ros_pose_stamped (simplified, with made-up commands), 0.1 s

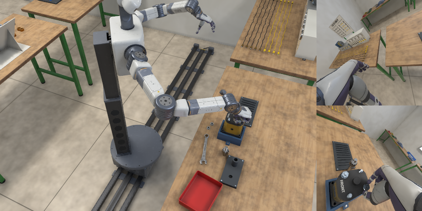R 583 -530 182, 0 0 -100, 99 14 0, 11, tips 16 29 124, 15 66 125, 7 43 68, -10 41 60, -22 39 54. L 590 205 298, 0 0 -100, -100 0 0, 96, tips 15 12 123, 21 -106 124, 4 -106 125, -13 -107 122, -28 -104 102. Base. Camera 9 -1438 1372, 9 68 -73, 99 -17 -3
right_pose: {position: {x: 0.5827, y: -0.5297, z: 0.1817}, orientation: {x: 0.657, y: 0.754, z: -0.003, w: 0.001}}
right_gripper: {position: 0.0106}
right_thumb: {thumb_x: 0.0162, thumb_y: 0.0289, thumb_z: 0.1242}
right_index: {index_x: 0.0151, index_y: 0.0656, index_z: 0.1255}
right_middle: {middle_x: 0.0069, middle_y: 0.0434, middle_z: 0.0679}
right_ring: {ring_x: -0.0096, ring_y: 0.0411, ring_z: 0.0598}
right_little: {little_x: -0.0215, little_y: 0.0395, little_z: 0.0541}
left_pose: {position: {x: 0.5903, y: 0.2053, z: 0.2976}, orientation: {x: 0.707, y: -0.707, z: 0.000, w: 0.000}}
left_gripper: {position: 0.0960}
left_thumb: {thumb_x: 0.0150, thumb_y: 0.0120, thumb_z: 0.1231}
left_index: {index_x: 0.0211, index_y: -0.1056, index_z: 0.1242}
left_middle: {middle_x: 0.0040, middle_y: -0.1062, middle_z: 0.1253}
left_ring: {ring_x: -0.0126, ring_y: -0.1069, ring_z: 0.1215}
left_little: {little_x: -0.0282, little_y: -0.1044, little_z: 0.1022}
base: {forward: 0.0000, left: 0.0000, turn_left: 0.000}

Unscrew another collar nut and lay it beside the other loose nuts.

right_pose: {position: {x: 0.5831, y: -0.5293, z: 0.1816}, orientation: {x: 0.780, y: 0.625, z: -0.001, w: -0.001}}
right_gripper: {position: 0.0113}
right_thumb: {thumb_x: 0.0159, thumb_y: 0.0286, thumb_z: 0.1242}
right_index: {index_x: 0.0150, index_y: 0.0654, index_z: 0.1254}
right_middle: {middle_x: 0.0069, middle_y: 0.0421, middle_z: 0.0714}
right_ring: {ring_x: -0.0097, ring_y: 0.0398, ring_z: 0.0625}
right_little: {little_x: -0.0215, little_y: 0.0391, little_z: 0.0563}
left_pose: {position: {x: 0.5904, y: 0.2051, z: 0.2976}, orientation: {x: 0.707, y: -0.707, z: 0.000, w: 0.000}}
base: {forward: 0.0000, left: -0.0001, turn_left: 0.000}
